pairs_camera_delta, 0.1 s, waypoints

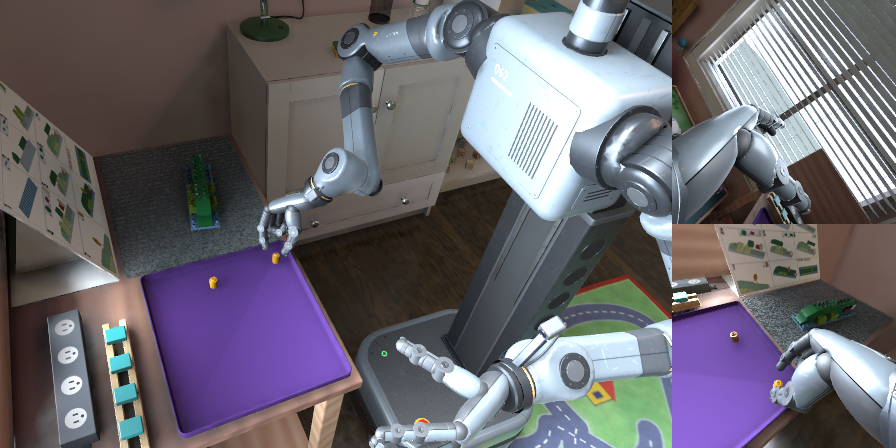R -124 45 1090, -20 93 29, -86 -31 39, 14, tips 17 25 124, 25 67 125, 6 43 75, -13 40 67. L 71 195 605, -95 -28 11, 28 -71 65, 96, tips 17 13 122, 29 -106 123, 6 -107 125, -18 -107 121. Base. Camera 849, 10 -71 -70

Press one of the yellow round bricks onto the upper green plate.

R: position x=+0 y=+0 z=+0 rotation rx=+0.2 ry=-0.2 rz=-0.1 grip=+1 thumb thumb_x=+0 thumb_y=+0 thumb_z=+0 index index_x=+0 index_y=+0 index_z=+0 middle middle_x=+0 middle_y=+0 middle_z=+0 ring ring_x=+0 ring_y=+0 ring_z=+0 | L: position x=+1 y=+0 z=+0 rotation rx=-0.5 ry=+0.4 rz=+0.3 | base forward=+0 left=+0 turn_left=+0.0
